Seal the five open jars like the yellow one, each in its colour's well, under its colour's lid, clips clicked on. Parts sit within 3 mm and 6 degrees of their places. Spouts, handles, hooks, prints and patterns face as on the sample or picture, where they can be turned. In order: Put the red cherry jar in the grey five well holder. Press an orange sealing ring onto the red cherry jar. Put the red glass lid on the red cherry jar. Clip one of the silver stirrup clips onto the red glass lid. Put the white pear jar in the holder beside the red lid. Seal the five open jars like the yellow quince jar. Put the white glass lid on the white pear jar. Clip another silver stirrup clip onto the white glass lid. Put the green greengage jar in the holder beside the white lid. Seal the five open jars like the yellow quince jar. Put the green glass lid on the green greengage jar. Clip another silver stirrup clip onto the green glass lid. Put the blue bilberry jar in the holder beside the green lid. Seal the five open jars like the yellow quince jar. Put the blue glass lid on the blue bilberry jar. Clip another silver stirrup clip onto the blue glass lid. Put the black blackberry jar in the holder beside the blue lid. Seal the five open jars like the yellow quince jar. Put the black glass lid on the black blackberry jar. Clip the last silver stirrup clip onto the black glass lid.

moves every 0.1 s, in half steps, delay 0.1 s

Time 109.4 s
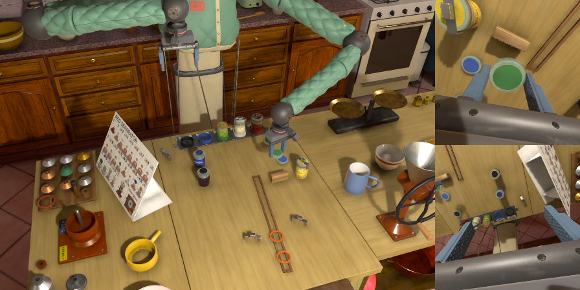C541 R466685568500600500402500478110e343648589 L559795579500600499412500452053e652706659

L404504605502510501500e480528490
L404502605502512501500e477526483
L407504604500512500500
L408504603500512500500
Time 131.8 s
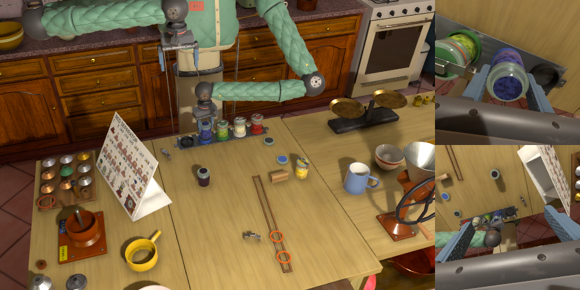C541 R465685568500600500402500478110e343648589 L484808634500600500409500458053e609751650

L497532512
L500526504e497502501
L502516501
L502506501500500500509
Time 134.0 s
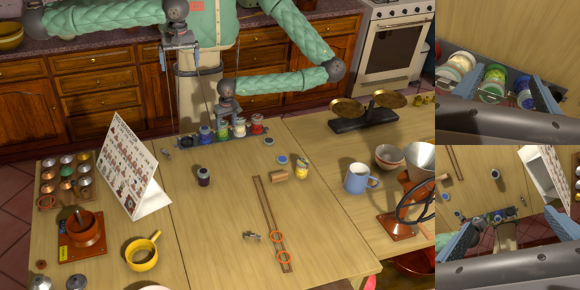C541 R466684568500600500402500478110e343648589 L513799622500600500411500455071e633734658

L520540491
L503524499
hold
hold
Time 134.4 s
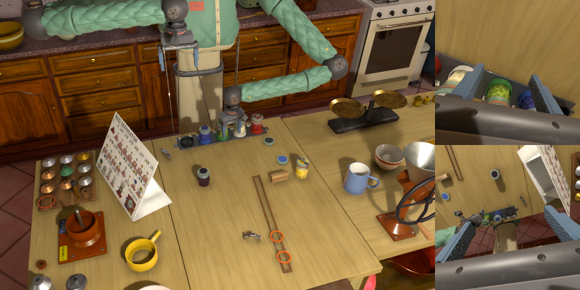C541 R465685568500600500402500478110e343648589 L516805621500600500411500455071e634735660

hold
B500500499
B501500492
B501501479
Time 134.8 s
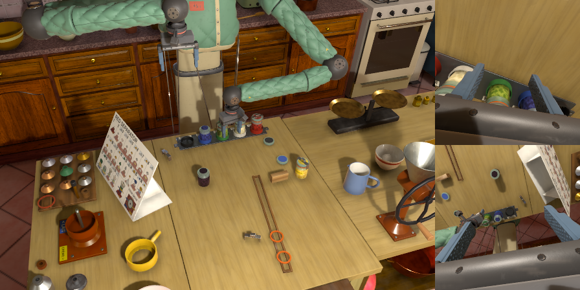C541 R465685568500600500402500479110e342648590 L515805621500600500410500456071e634735659

B501502463
B502502451
B503502439
B503503431
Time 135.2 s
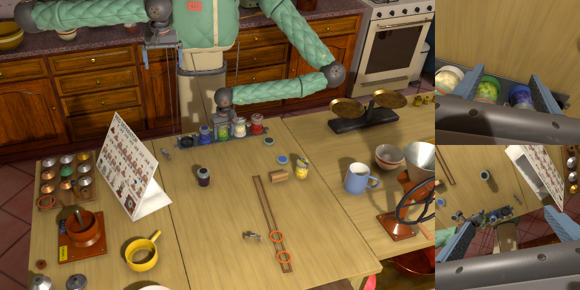C541 R444685570500600500400500493110e326648609 L501805616500600500405500468071e624735638

B503503426
B503502427
B503502429
B503503435
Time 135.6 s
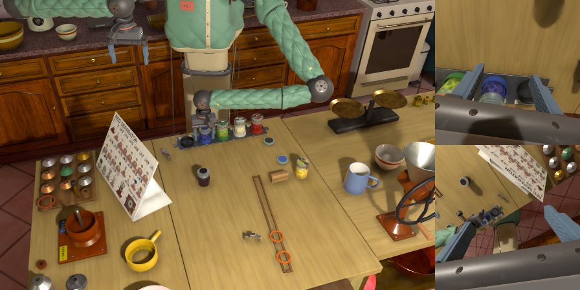C541 R412685581500600500401500514110e305648644 L478805613500600500401500489071e603735608

B502502445
B502501457
B501501471
B501501487
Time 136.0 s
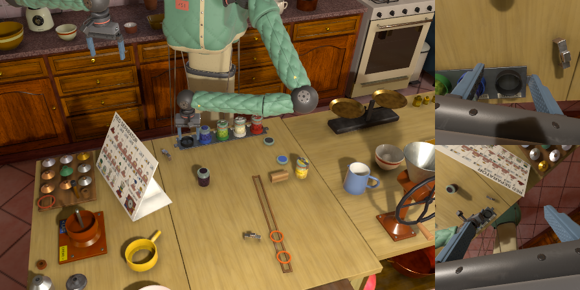C541 R394685590500600500404500527110e297648666 L464805613500600500400500502071e587735592

hold
hold
hold
hold
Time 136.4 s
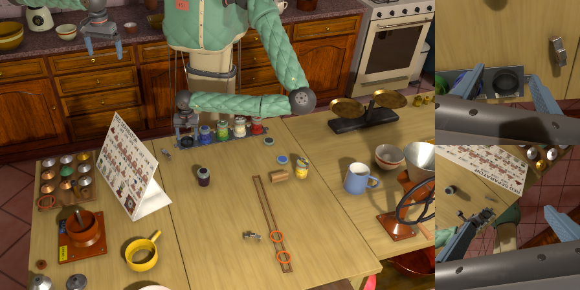C541 R394685590500600500404500527110e296648667 L464805613500600500400500503071e586735591

hold
L511488491
L522480476
L540482449500498500500
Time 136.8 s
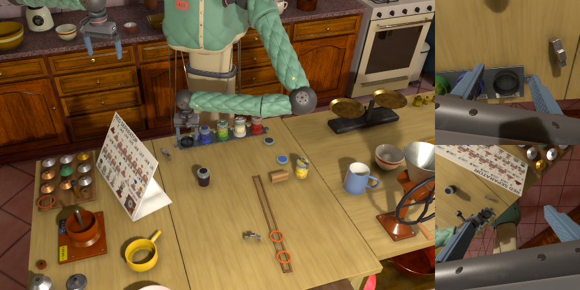C541 R394685590500600500404500527110e296648667 L465803611500600500400500503071e589733591

L558488426500496500500
L573492409500496500500e566446503
L577494403500496500500e566444505
L580496398498496500500e562446507
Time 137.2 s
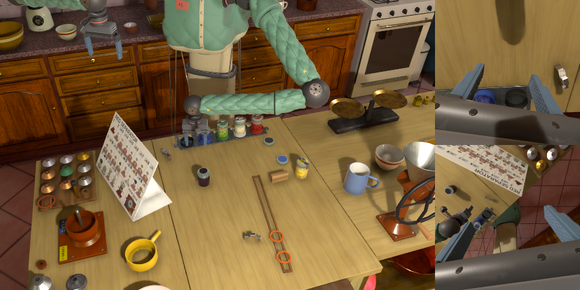C541 R394685590500600500404500527110e296648667 L479801593500600500400500500071e602722592

L580496398500496500500e558450508
L580496398500494500500e549454510
L578496397e543460511
L578496399498496500500e535464509
